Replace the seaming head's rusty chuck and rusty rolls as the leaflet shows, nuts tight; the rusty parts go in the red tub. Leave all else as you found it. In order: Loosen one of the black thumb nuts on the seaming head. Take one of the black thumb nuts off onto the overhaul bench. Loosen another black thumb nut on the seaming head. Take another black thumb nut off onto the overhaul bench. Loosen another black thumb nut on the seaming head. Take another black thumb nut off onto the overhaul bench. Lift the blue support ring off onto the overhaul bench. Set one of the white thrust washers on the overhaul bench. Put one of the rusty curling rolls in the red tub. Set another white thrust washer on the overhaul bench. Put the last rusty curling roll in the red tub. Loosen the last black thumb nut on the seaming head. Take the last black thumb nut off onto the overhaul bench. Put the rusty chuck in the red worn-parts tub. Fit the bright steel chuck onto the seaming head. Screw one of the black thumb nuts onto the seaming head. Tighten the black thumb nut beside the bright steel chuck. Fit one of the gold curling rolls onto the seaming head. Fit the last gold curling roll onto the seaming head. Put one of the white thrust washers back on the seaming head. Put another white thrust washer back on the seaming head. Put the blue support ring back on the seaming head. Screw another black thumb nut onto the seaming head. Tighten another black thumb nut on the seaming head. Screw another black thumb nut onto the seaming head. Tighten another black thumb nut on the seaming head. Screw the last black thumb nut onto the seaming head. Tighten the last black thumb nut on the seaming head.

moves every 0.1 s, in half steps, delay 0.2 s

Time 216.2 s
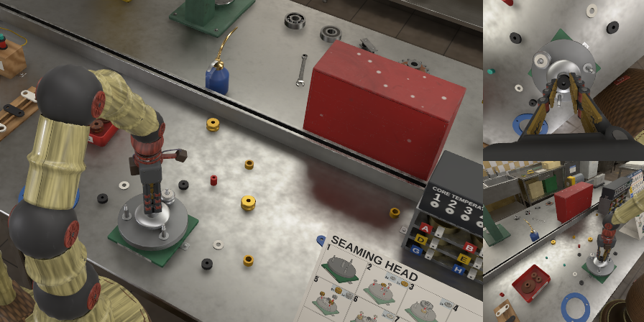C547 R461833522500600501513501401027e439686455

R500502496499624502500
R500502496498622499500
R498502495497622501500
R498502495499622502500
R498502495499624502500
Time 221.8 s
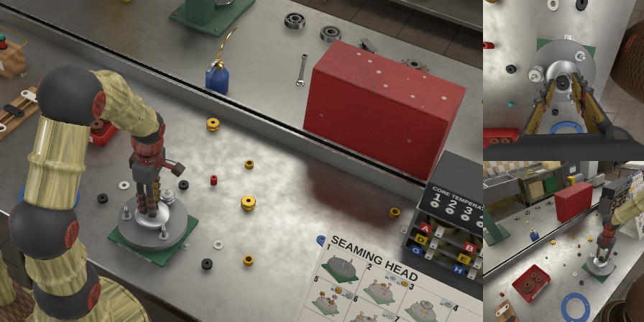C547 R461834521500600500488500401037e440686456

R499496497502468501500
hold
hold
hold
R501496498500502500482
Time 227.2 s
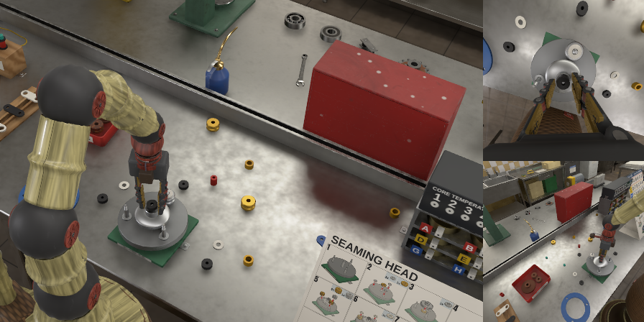C547 R461834521500600500600500501038e440686456

R499496497502380501500
R501496496502380501500
R501496496500380500500
R500498496500378500500
R499498497500378500500
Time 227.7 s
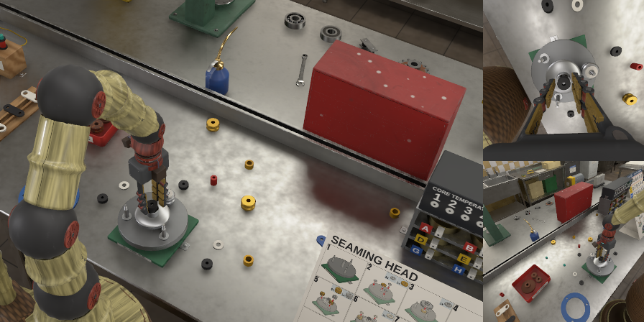C547 R461834521500600500561500580038e440686455

R501498498500378500500
R501496498500380500500
R499496497502380501500
R500496496502380501500
R501496496500378500500
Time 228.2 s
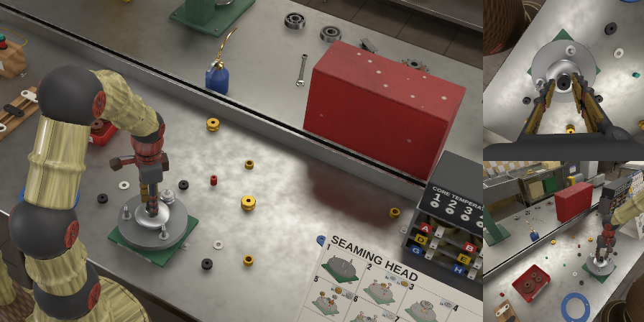C547 R461834522500600500452500588038e440686456

R501496496500378500500
R501498498500378500500
R499498497502380501500
R499498497503380499500
R500496496501380498500
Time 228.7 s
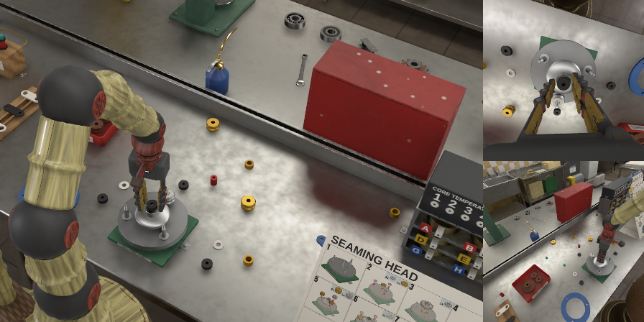C547 R461834521500600500400500502038e440686456

R501496496501378498500
R501496498500378500500
R501498498500380500500
R499498497500380500500
R499496497502378501500
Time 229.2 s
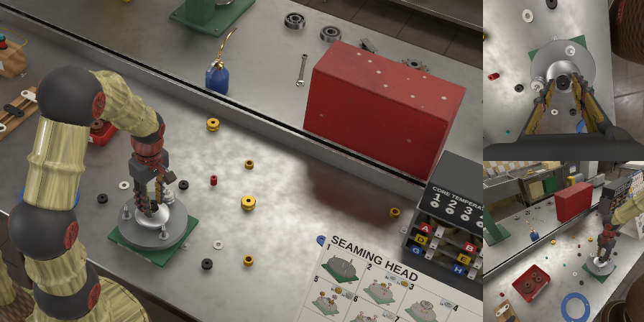C547 R461834521500600500448500414038e440686456

R499496497502386501500
R501496496500426500500
R501498496500470500500
Re503494510
hold
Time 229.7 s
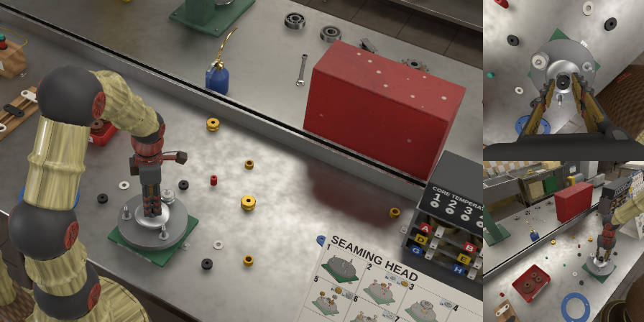C547 R461834521500600500521500402038e440686456

R499496497500500500500
hold
R499496497500500500482
hold
hold
hold
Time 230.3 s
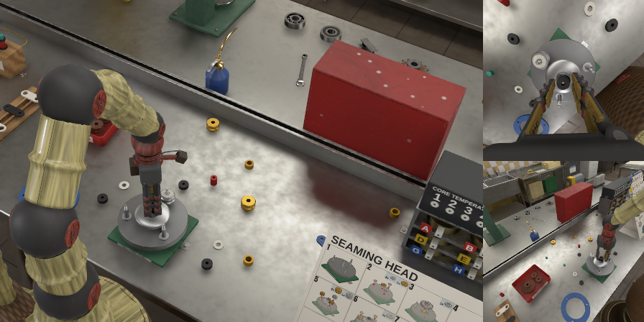C547 R461834521500600500521500402038e440686456

hold
hold
hold
hold
R501496496500500500492
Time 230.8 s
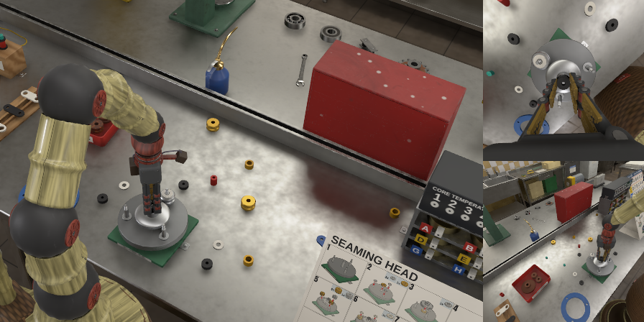C547 R461834522500600500521500402027e440686456

hold
R501496496501524498500
R501496496501568498500
R501496496500606500500
R501496496500620500500
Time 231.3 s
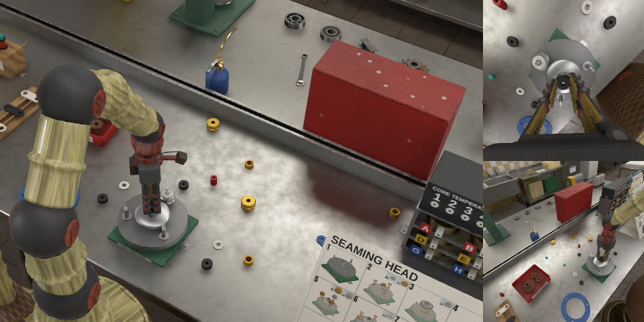C547 R461834522500600500502500400027e440686456

R500496496500622500500
R500496494500622500500
R500496494500624500500
R500496494500624500500
R500496494500622500500
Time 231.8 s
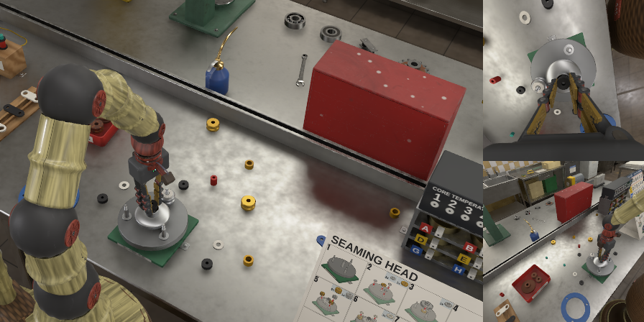C547 R461834522500600501415500448027e440686456

R500496494499622502500
R500496494499622502500
R498496493497624501500
R498496493499624502500
R498496493499622502500
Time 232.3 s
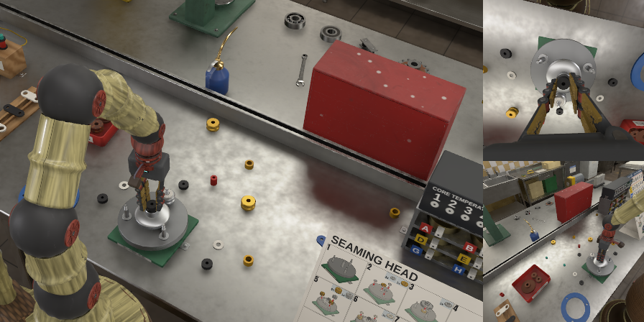C547 R461834522500600501408500538027e440686456

R498496493499622502500
R498496495499622502500
R498496495499624502500
R498496495499622502500
R498496495499622502500
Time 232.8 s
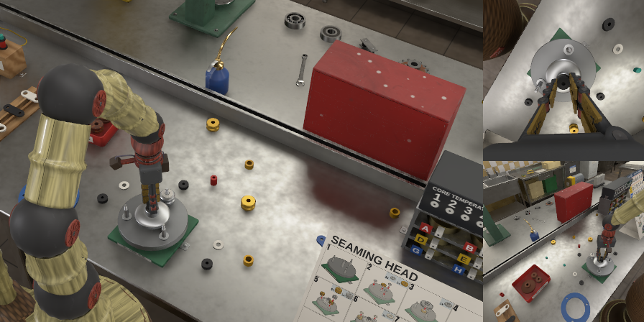C547 R461834522501600500497500600027e440686456

R498496495499622502500
R498496495499624502500
R497496497501624503500
R497496497501624503500
R499494497500622500500
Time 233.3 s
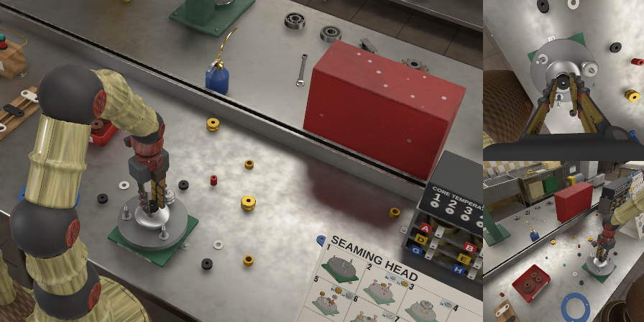C547 R461834521500600500585500552027e440686456

R499494497500598500500
R499494497500552500500
R499494497500516500500
hold
hold
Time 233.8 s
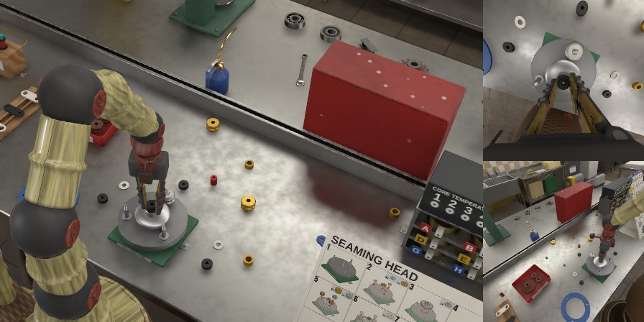C547 R461834521500600500599500490027e440686456

R499494497502500501511
hold
hold
hold
hold
hold
